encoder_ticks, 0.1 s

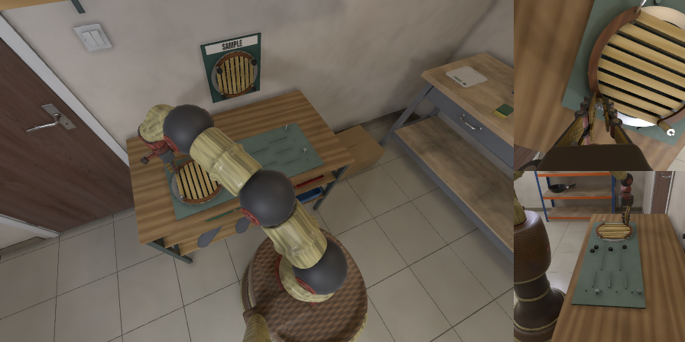R joints -25 48 21 64 0 46 93, 689 315 51, 1 0 -100, -92 -38 -1, 13. Torso joints 243. Camera 42 168 938, 46 -21 -86, -41 -91 1
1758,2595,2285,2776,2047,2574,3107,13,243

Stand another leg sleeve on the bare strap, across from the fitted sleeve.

1758,2595,2285,2775,2047,2574,3108,29,243
